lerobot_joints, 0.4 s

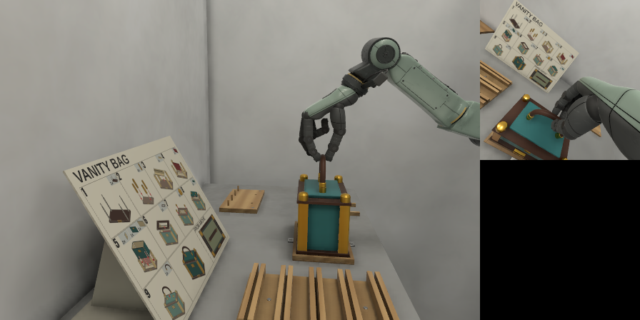R joints -13 8 118 -9 -91 11, 585 108 225, 0 -1 -100, 100 -1 0, 7, tips 20 40 149, 31 67 149, 7 67 150, -14 51 68. Torso joints 784. Base. Camera 616 1001 373, 18 -97 -18, -98 -18 -1
{"j1.pos": -13.4, "j2.pos": 8.5, "j3.pos": 118.2, "j4.pos": -8.7, "j5.pos": -90.8, "j6.pos": 10.7, "grip.pos": 6, "thumb_x.pos": 19.7, "thumb_y.pos": 40.4, "thumb_z.pos": 148.6, "index_x.pos": 30.6, "index_y.pos": 66.9, "index_z.pos": 149.4, "middle_x.pos": 7.3, "middle_y.pos": 66.8, "middle_z.pos": 149.6, "ring_x.pos": -13.6, "ring_y.pos": 51.3, "ring_z.pos": 67.6, "t1.pos": 783.8, "forward.pos": 0.0, "left.pos": 0.0, "turn_left.pos": 0.0}

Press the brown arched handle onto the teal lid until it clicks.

{"j1.pos": -13.4, "j2.pos": 8.1, "j3.pos": 117.0, "j4.pos": -8.8, "j5.pos": -89.2, "j6.pos": 10.9, "grip.pos": 0, "thumb_x.pos": 24.6, "thumb_y.pos": 80.9, "thumb_z.pos": 130.1, "index_x.pos": 27.0, "index_y.pos": 48.7, "index_z.pos": 141.9, "middle_x.pos": 6.3, "middle_y.pos": 45.8, "middle_z.pos": 137.5, "ring_x.pos": -13.5, "ring_y.pos": 50.5, "ring_z.pos": 68.1, "t1.pos": 783.6, "forward.pos": 0.0, "left.pos": 0.0, "turn_left.pos": 0.0}
